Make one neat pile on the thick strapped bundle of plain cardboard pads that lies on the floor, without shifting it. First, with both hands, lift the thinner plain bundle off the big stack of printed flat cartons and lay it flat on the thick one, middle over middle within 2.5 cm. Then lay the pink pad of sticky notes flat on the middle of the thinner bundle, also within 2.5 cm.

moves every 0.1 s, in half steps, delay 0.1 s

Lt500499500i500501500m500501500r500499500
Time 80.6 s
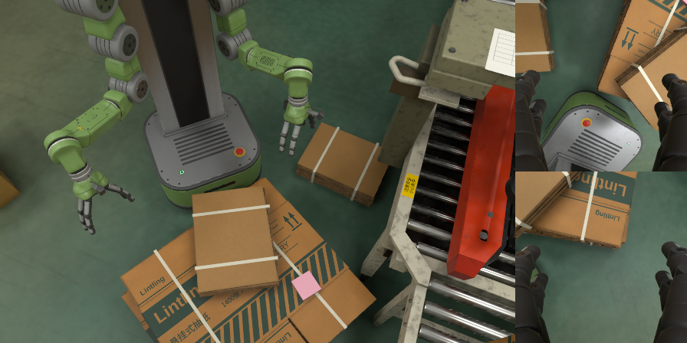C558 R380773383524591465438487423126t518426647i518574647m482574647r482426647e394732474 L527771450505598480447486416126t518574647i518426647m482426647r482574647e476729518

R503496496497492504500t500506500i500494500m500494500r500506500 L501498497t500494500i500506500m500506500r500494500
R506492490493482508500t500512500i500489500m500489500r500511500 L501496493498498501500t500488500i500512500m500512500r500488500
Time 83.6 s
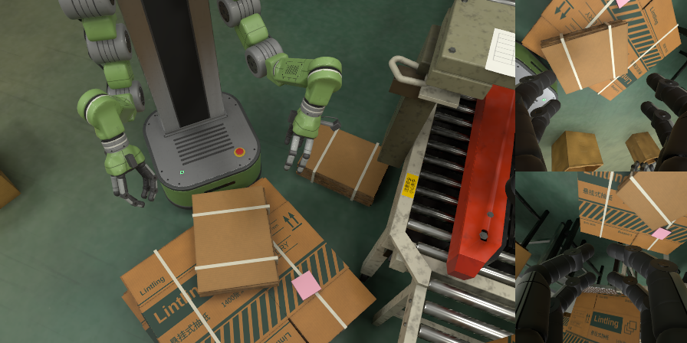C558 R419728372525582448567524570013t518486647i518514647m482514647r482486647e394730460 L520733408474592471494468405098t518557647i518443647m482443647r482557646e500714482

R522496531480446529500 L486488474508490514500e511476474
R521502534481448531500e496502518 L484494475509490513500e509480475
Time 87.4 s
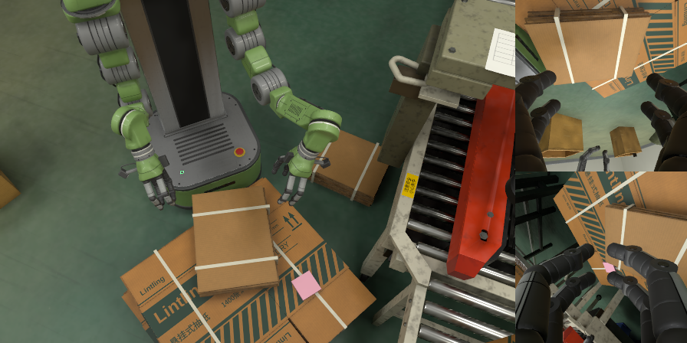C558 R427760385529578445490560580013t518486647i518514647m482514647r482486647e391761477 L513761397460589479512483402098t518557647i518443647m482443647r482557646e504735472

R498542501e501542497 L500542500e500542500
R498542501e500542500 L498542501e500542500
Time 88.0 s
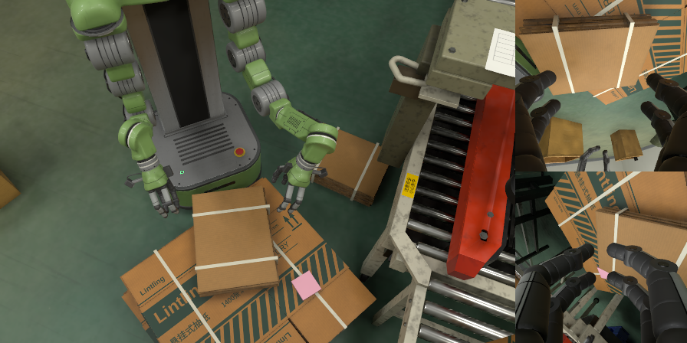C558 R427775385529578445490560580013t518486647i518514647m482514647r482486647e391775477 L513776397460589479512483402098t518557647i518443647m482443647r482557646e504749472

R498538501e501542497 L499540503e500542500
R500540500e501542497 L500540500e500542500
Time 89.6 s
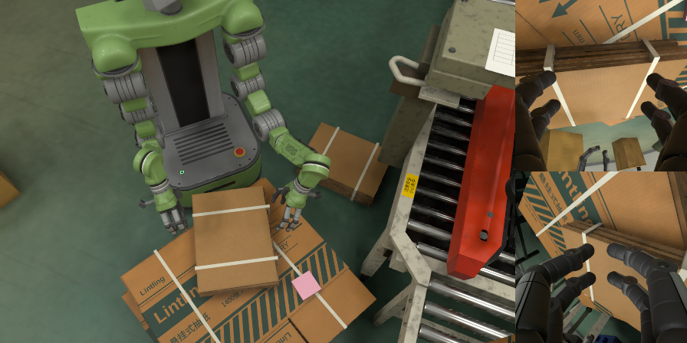C558 R427811385529578445490560580013t518486647i518514647m482514647r482486647e391811477 L513812397460589479512483402098t518557647i518443647m482443647r482557646e504785472

R500530500e502542492 L500530500e501536497
R501524502e502536492 L501524502e502528499
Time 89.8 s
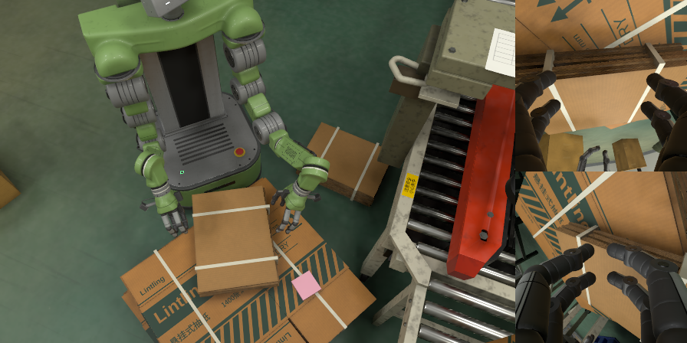C558 R427815385529578445490560579013t518486647i518514647m482514647r482486647e391816476 L513816397460589479512483402098t518557647i518443647m482443647r482557646e504790472

R501518502e502524495 L501516502e500520500
R500510500 L498508501
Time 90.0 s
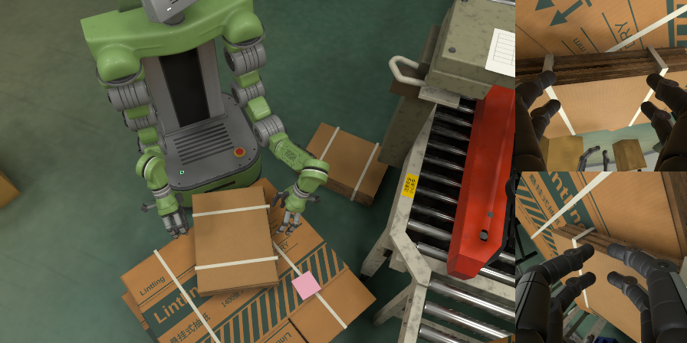C558 R427818385529578445490560579013t518486647i518514647m482514647r482486647e391820475 L513819397460589479512483402098t518557647i518443647m482443647r482557646e504793472

L500502500
R498500501
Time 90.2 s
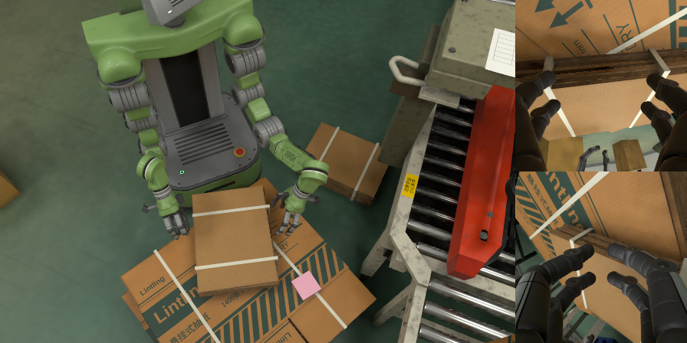C558 R427819385529578445490560579013t518486647i518514647m482514647r482486647e391821475 L513820397460589479512483402098t518557647i518443647m482443647r482557646e504794472

hold
hold
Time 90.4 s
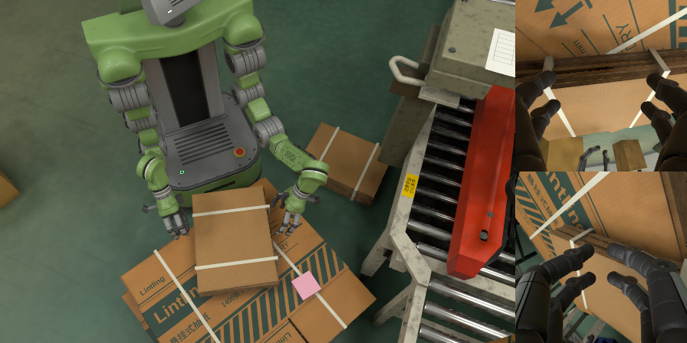C558 R427819385529578445490560579013t518486647i518514647m482514647r482486647e391821475 L513820397460589479512483402098t518557647i518443647m482443647r482557646e504794472

R500516500502500499500 L498516501
R502536499 L498536501
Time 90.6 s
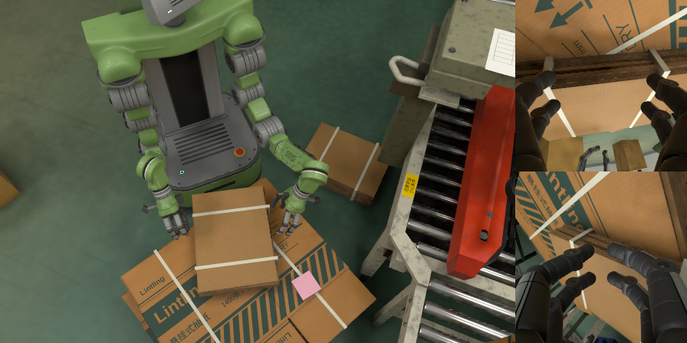C558 R427820385529578445490560580013t518486647i518514647m482514647r482486647e391821475 L513821397460589479512483402098t518557647i518443647m482443647r482557646e504794472

R503552496504500500500 L500552500
R503560496505498502500 L500560500
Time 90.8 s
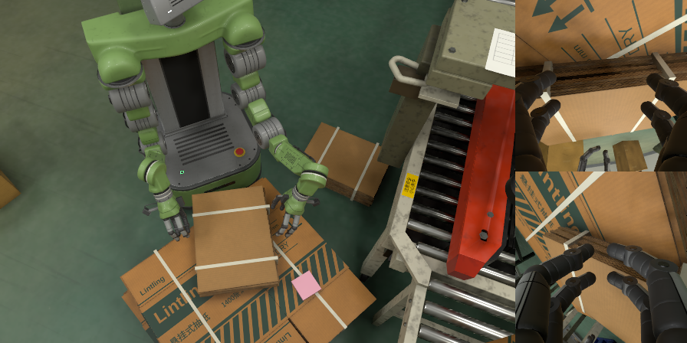C558 R427823385529578445490559580013t518486647i518514647m482514647r482486647e391821477 L513824397460589480512483402098t518557647i518443647m482443647r482557646e504797473

R501560497504498500500 L500560500
R502554499504500498500 L498552501500500500500
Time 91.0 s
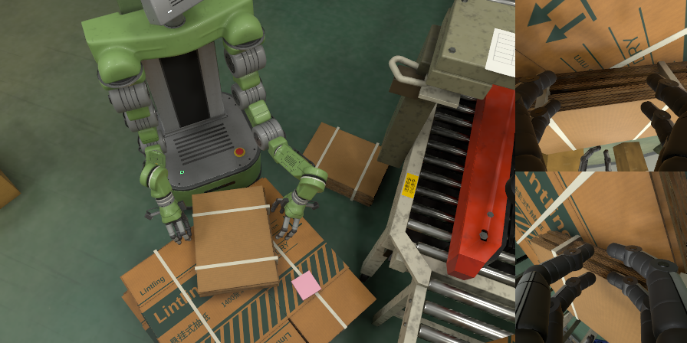C558 R427831384529580448489557582013t518486647i518514647m482514647r482486647e390821479 L513832397460589480512483402098t518557647i518443647m482443647r482557646e503800474

R504542500 L494542501
R509530500 L491530500
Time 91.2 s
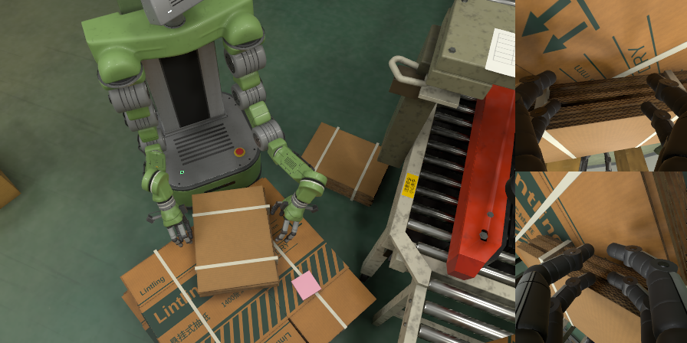C558 R428837384530581449490556582013t518486647i518514647m482514647r482486647e389821482 L513838397460589480512484402098t518557647i518443647m482443647r482557646e503802474

R507516501500500500500 L493516499
hold
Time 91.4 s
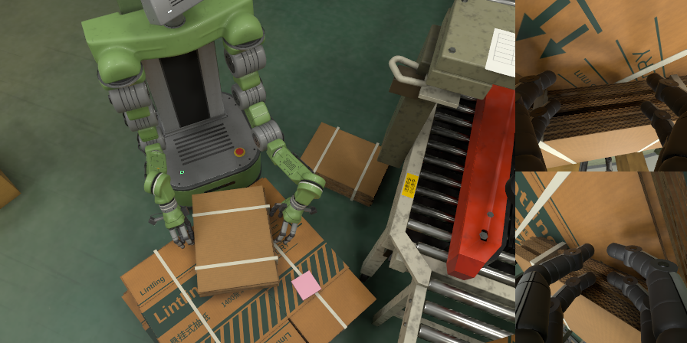C558 R429840384530581449490556582013t518486647i518514647m482514647r482486647e389821483 L512841397460589480512484402098t518557647i518443647m482443647r482557646e502804475

hold
hold
R509498504 L489500501
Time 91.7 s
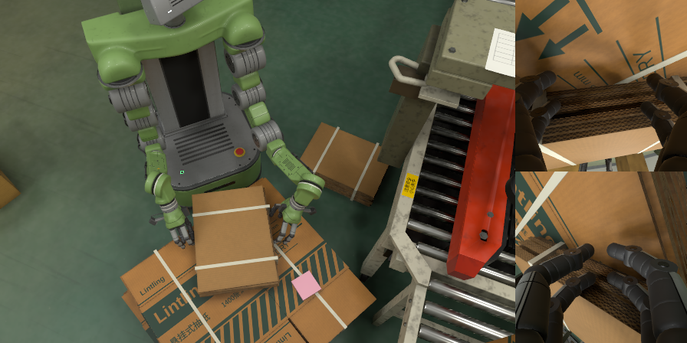C558 R429840384530581449490556582013t518486647i518514647m482514647r482486647e389821483 L512841397460589480512483402098t518557647i518443647m482443647r482557646e502804475

R519498505 L476498502
R523498508 L470498500
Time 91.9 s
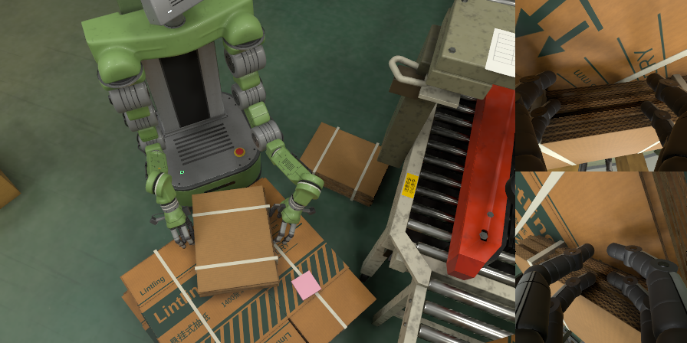C558 R429840384530581449490556582013t518486647i518514647m482514647r482486647e388821483 L511841397460589480512483402098t518557647i518443647m482443647r482557646e501804476

R523496508 L468496500
R524484507 L468486500
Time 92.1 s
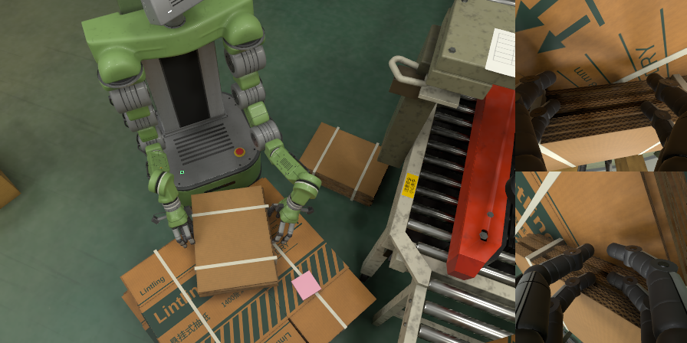C558 R431840385528581448490556582013t518486647i518514647m482514646r482485647e388821483 L510841397462590480513483402098t518557647i518443647m482443646r482557646e500805476

R523470505 L470472499500502504500
R523454504 L473454497
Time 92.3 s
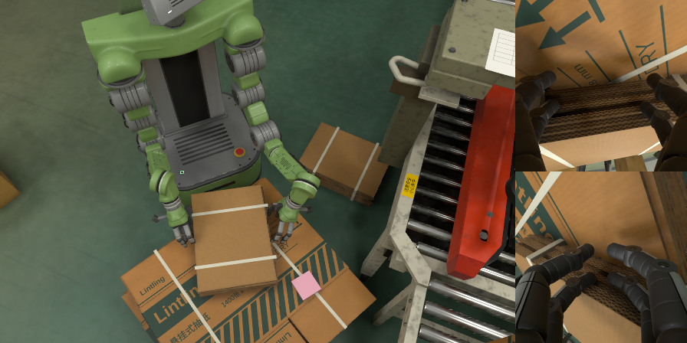C558 R431838385527581448490556582013t518486647i518514647m482515646r482486646e388821482 L509839397463590480513483402098t518557647i518443647m482441646r482555646e500805476

R523444504 L473446497m500503501
R523446504 L473450497m500504501
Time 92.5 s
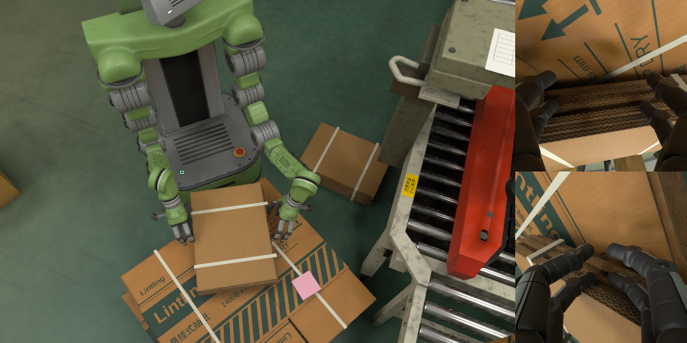C558 R431834385527581448490556582013t518486647i518514647m482515646r482486646e389821480 L509834397463591480513483402098t518557647i518443647m482441646r482555646e500803475

R522458506 L474460498r500503501
R522474506 L474476498m500505501
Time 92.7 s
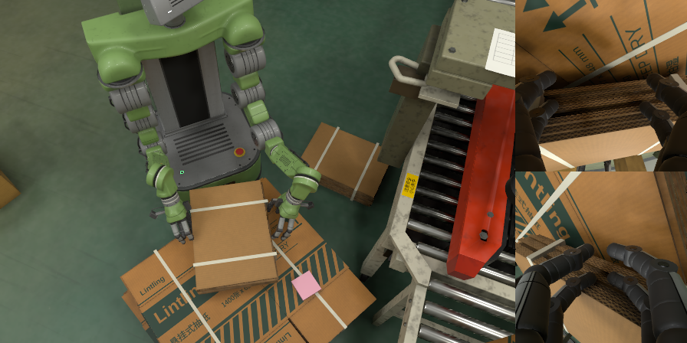C558 R431829385527581448490556582013t518486647i518514647m482515646r482486646e390821477 L509830397463591480513484402098t518557647i518443647m482441646r482555646e501801474

Rm500500501
Lm500505501r500503500
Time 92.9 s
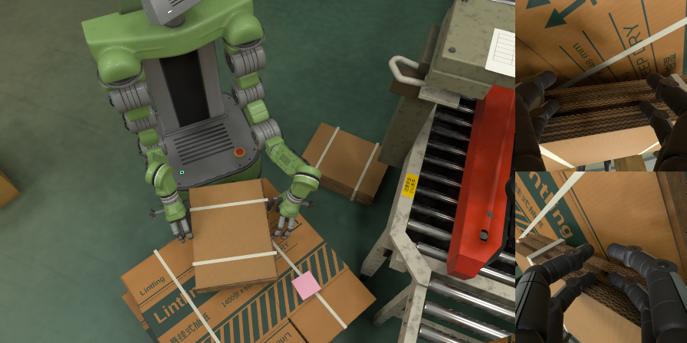C558 R431827385527581448490556582013t518486647i518514647m482515646r482486647e391821476 L509828397463591480513484402098t518557647i518443647m482442646r482555647e501800474

Lm500505501
R523492505 L475496500m500506501
R538494507500490496500 L486496512500498504500r500503500
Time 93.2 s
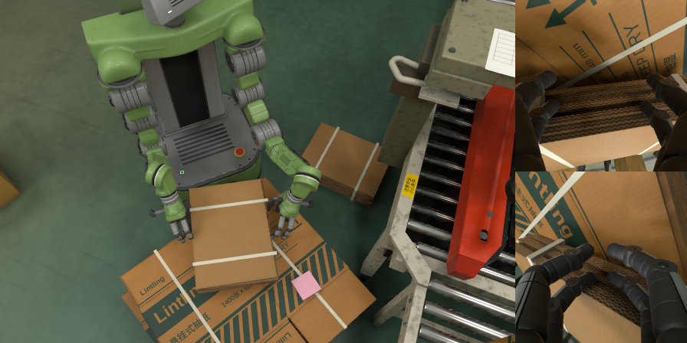C558 R431827385527581448490556582013t518486647i518514647m482514647r482486647e391821476 L509828397463591480513484402098t518557647i518443647m482442646r482556647e501800474

R556494506500486496500 L502496524500492504500
R573494508499480494500 L517496539498486505500r500503500
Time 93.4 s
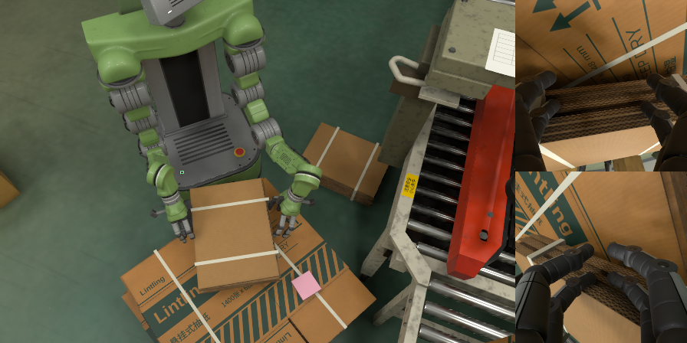C558 R433827385527581449488556582013t518486647i518514647m482515647r482486647e391821475 L511828399464591479515484402098t518557647i518443647m482443646r482556647e501800475

R588494511498476492500 L530496550498484505500m500506501
R602494515498472492500r500499500 L540496560499480503500r500503499
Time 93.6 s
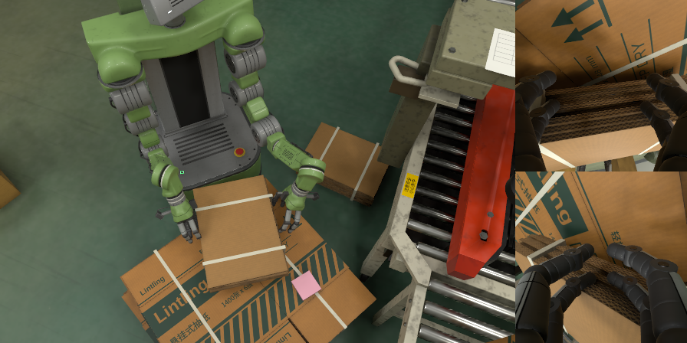C558 R439827385531581450483556581013t518486647i518514647m482514647r482486647e392821473 L516828404465591477521484404098t518557647i518443647m482443646r482556647e501800478

R610494517498470492500 L546496566499478503500
R617492522498468492500 L548498570500476504500
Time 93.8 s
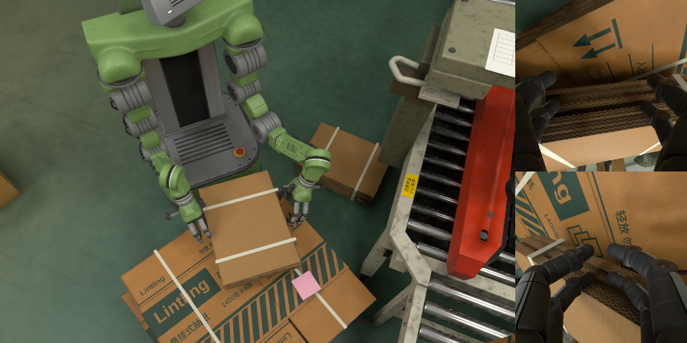C558 R448827386535580452476557578013t518486647i518514647m482514647r482486647e393821471 L523828411468591474529483406098t518557647i518443647m482443647r482557646e502801483

R617492527500468491500e515500482 L548498570500476504500r500502500e493496545
R619492533500470491500e530496472 L548496570499476503500
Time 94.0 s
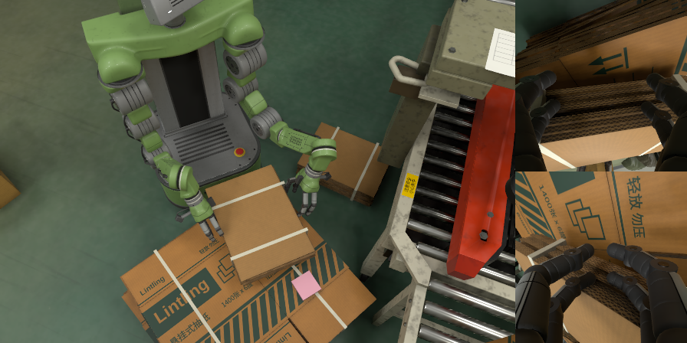C558 R459827387540580455469558575013t518485647i518514647m482514647r482485647e395821467 L531828420470591471538484409098t518557647i518443647m482443647r482557646e502801488

R619494537501470493500e536498471 L547498568499478503500m500506501e491492537
R619494542500472491500e538498474 L547498568499478503500e492488532
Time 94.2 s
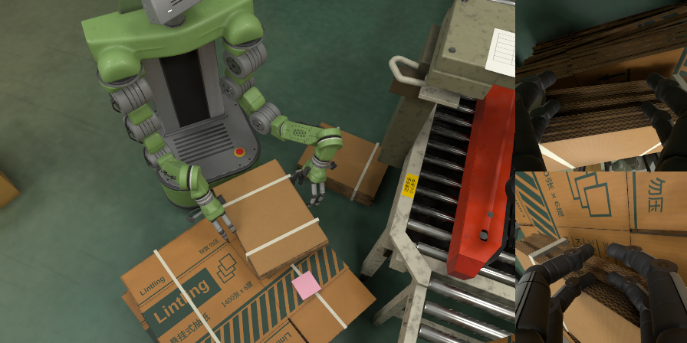C558 R469827389544579458463559572013t518486647i518514647m482514647r482485647e398820465 L538828428473591469546483413098t518557647i518443647m482443646r482557646e501800493

R619492546500472491500e539494479 L546496566499478503500r500502501
R617490550500472491500e540492482 L544498567499480503500
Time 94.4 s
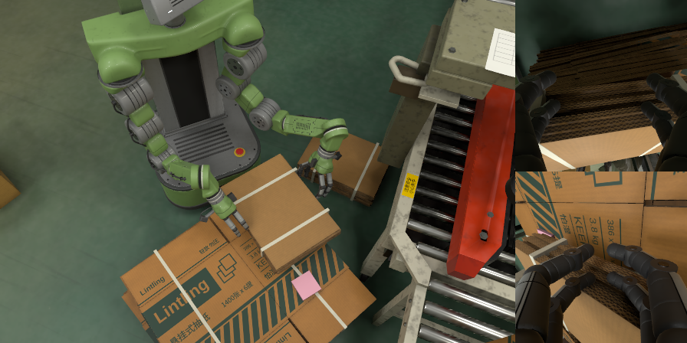C558 R480828392548578461458560568013t518485647i518514647m482514647r482485647e402820462 L546828437476591467553483417098t518557647i518443647m482443647r482557646e501799496

R615490555500474491500e542490486 L543498565499482503500
R613492561501474490500e543490488 L545498564500482500500m500506501e501486518
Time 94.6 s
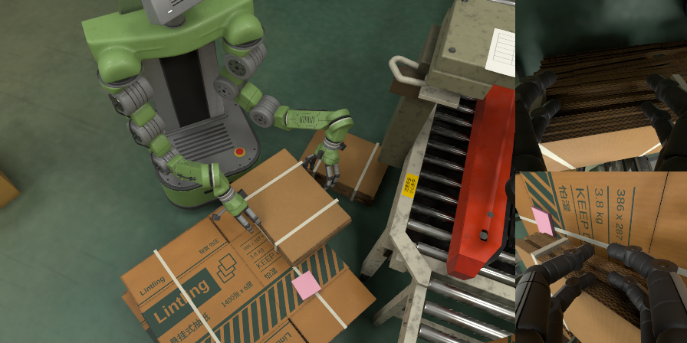C558 R490827396552577464453561563013t518485647i518514647m482515647r482486646e406819460 L552828445479591465559484421098t518557647i518443647m482443647r482557647e501798499

R613490563501476490500e545490491 L544498563500482500500e504484516
R610490567501476490500m500499499e547488495 L542500564498484501500r500502500
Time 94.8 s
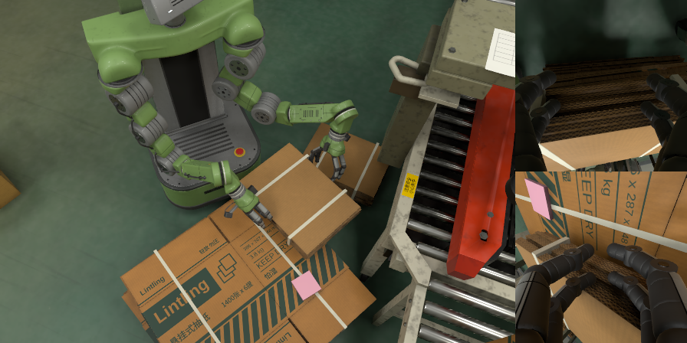C558 R500828400555577467449562559013t518485647i518514647m482515647r482486646e410819459 L559828454483592465565484425098t518557647i518443647m482443647r482557647e502796501

R609490573501478490500r500499501e546488497 L542500564498484501500
R604492577502478492500e547486502 L542502564498486501500
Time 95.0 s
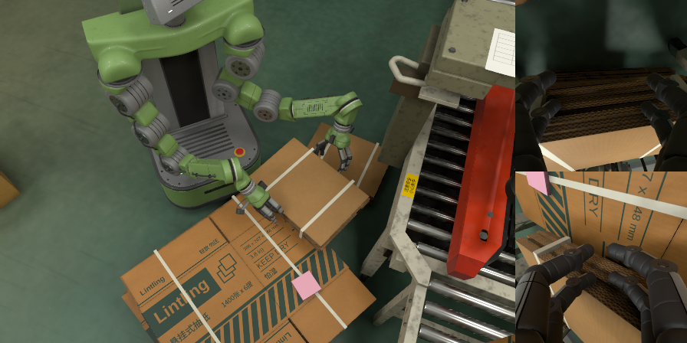C558 R510828405558576470446563555013t518485647i518514647m482516647r482486646e415817458 L565828462485592464569484430098t518557647i518443647m482443647r482557647e503794503

R602494581502480492500m500498499r500498501e546486504 L542502564498486501500
R599496585502480492500m500497499e545486507 L541504562498488501500
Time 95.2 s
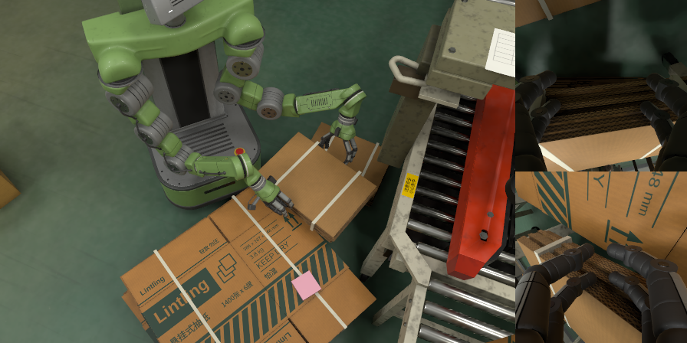C558 R520828411560575473443564552013t518485647i518514647m482517647r482487646e419816458 L572828471487592464573484433098t518557647i518443647m482443647r482556647e506793505

R597498588502480492500r500497501e545484512 L542508564498488501500
R596500591502482492500m500496499 L542510564498488501500
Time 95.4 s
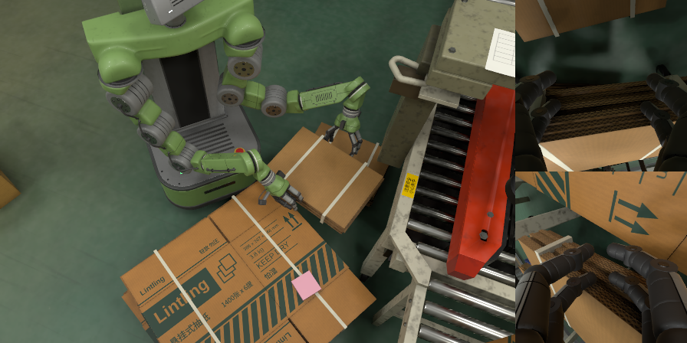C558 R529829418562574476441565549013t518485647i518514647m482516647r482487646e424815458 L578829480489593464576484437098t518557647i518443647m482443647r482556647e509792506

R593502595502482492500 L540512565498490501500m500506500
R588502598502482492500r500497501 L540514565498490501500
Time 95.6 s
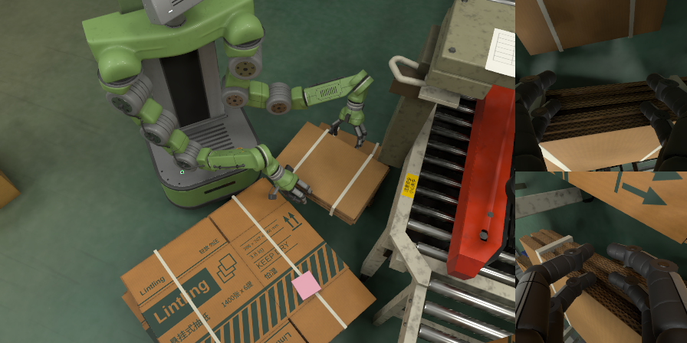C558 R535829423563574477440566546013t518485647i518514647m482516646r482486647e428813459 L582830487491593464578484440098t518557647i518443647m482443647r482556647e513791509

R586504601502484492500m500496500 L537518564497492499500
R582508603502486492500 L537520564497492499500
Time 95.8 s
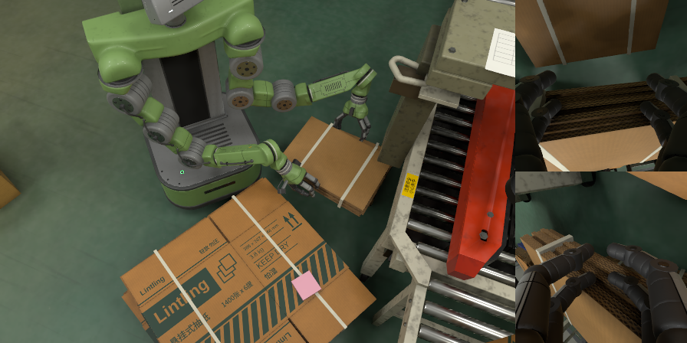C558 R545831432565573480439567543013t518485647i518514647m482515646r482485647e432811461 L589832499493593464581485444098t518557647i518443647m482444647r482556647e518790512

R580508604504486491500 L536524565497494499500
R577508606504486491500m500496499 L536526565497494499500
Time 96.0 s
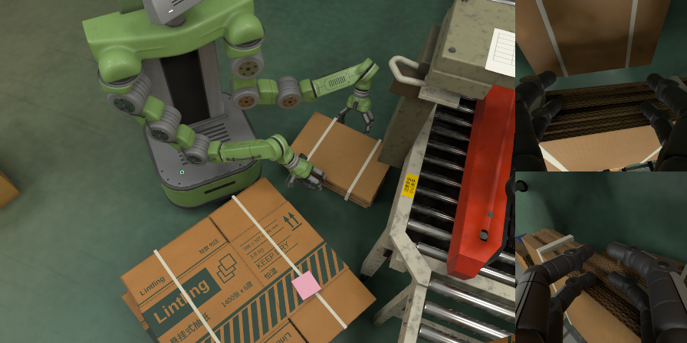C558 R552834441567572482438567540013t518485647i518514647m482515647r482485647e436809463 L594834508495593465583484446098t518557647i518443647m482445647r482556647e522790515

R573510608502486492500r500498500 L533530564496494500500m500504500r500503500
R570512610502488492500 L530534563496496500500m500503500
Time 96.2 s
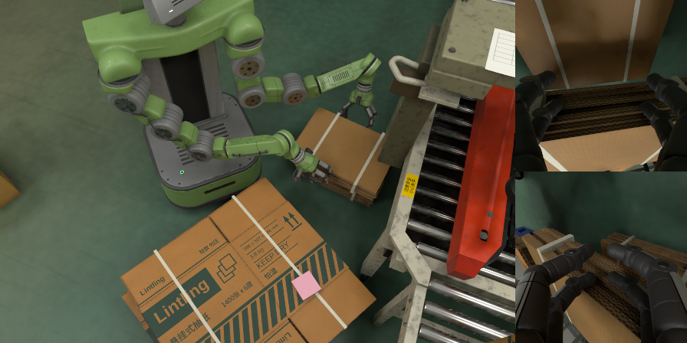C558 R559836449568571484438568538013t518485647i518514647m482515647r482485647e440807466 L599837518496594465584484448098t518557647i518443647m482445647r482556647e527789519

R567516609504488491500 L529538561497496499500
R560514600r500499500 L524538551m500502500
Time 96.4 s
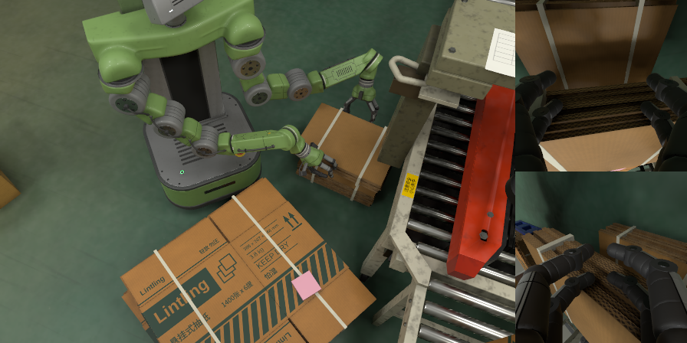C558 R565840458569571485437569536013t518485647i518514647m482514647r482484647e444804469 L604841527497594465585484450098t518557647i518443647m482446647r482557647e531788524

R549512589505492493500 L515536540496498502500m500501500
R539506575504492491500 L507532521
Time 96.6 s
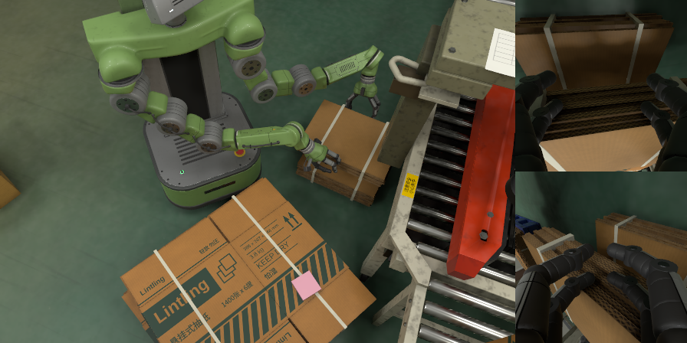C558 R570843465569571486437569535013t518485647i518514647m482514647r482484647e448801472 L607844535498594465586484451098t518557647i518443647m482446647r482557647e535787528

R531500561r500500501 L500528504496500500500m500500499
R524492544r500501500 L494518489m500499500
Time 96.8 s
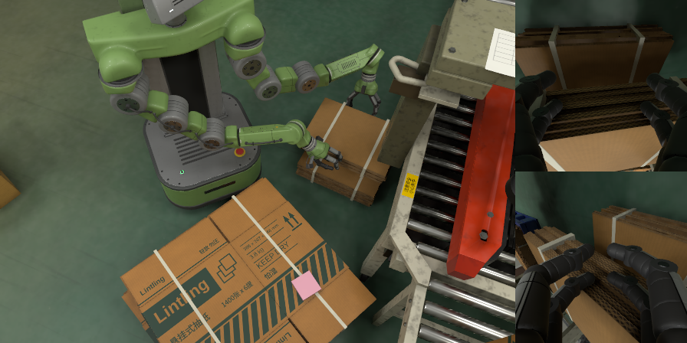C558 R571845469570570487437570535013t518485647i518514647m482515647r482484647e450799474 L609847539498594466586485452098t518557647i518443647m482446647r482556647e538786531

R518484533
hold
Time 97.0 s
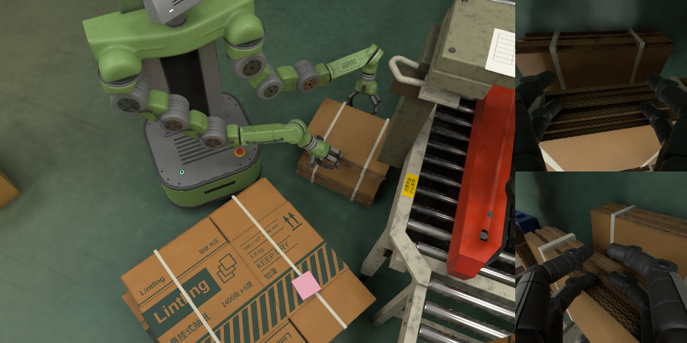C558 R573847471570570487437570534013t518485647i518514647m482515647r482485647e451798475 L609848541499594466587484453098t518557647i518443647m482445647r482556647e539786532

Lr500504499
L487508473m500499500
R515488528m500495499e511500508 L487516473e495522491
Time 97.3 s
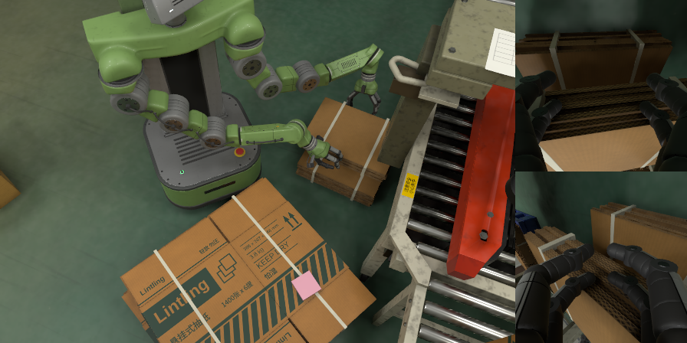C558 R572847471570570487437570534013t518485647i518514647m482515647r482485647e451798475 L609848541499594466586484452098t518557647i518443647m482445647r482556647e539786532

R515502528e511514508 L487528473r500505500e495536491
R515518528e509526509 L486544471e496546493
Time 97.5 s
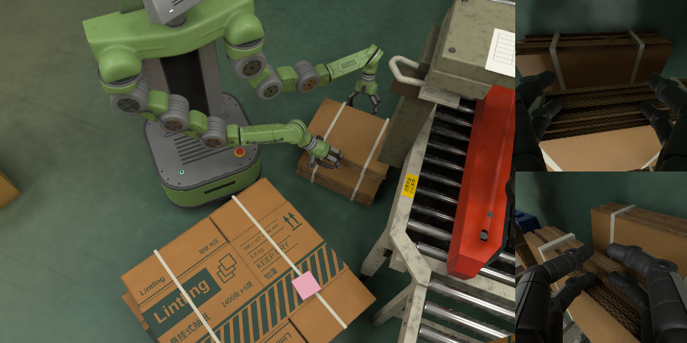C558 R573848471571570487437570534013t518485647i518514647m482515647r482485647e451799475 L609849541499594467586484452098t518557647i518443647m482445647r482556646e539787532

R515528528e511530508 L486554471m500498500e498550492
R515528528e511532508 L486556471e498550492
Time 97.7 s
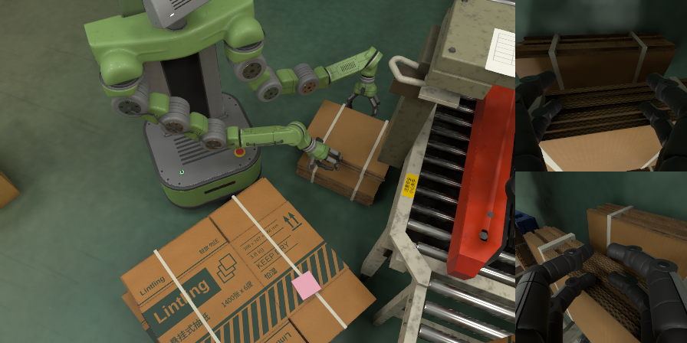C558 R573852471570570487437570534013t518485647i518514647m482515647r482485647e451802475 L609853541499594467586484452098t518557647i518443647m482445647r482556647e539791532

R515522528e511532508 L489550472e498550492
R515516528e509530509 L489544472r500506499e498548492
